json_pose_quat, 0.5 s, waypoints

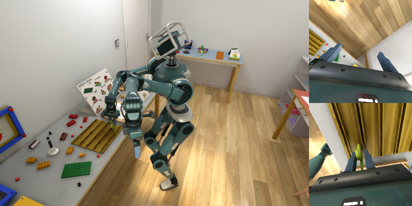R 469 -2 56, 1 0 -100, 83 -56 1, 24. L 390 546 363, 0 0 -100, 0 100 0, 110. Base. Camera 470 1082 932, -24 -80 -55, -96 27 3
{"right": {"position": [0.469, -0.002, 0.056], "rotation": [0.003, 0.882, 0.472, 0.004], "gripper": 0.024}, "left": {"position": [0.390, 0.546, 0.363], "rotation": [0.000, 0.000, -1.000, 0.000], "gripper": 0.110}, "base": [0.000, 0.000, 0.000]}

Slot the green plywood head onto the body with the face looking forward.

{"right": {"position": [0.469, -0.002, 0.047], "rotation": [0.003, 0.882, 0.471, 0.005], "gripper": 0.000}}
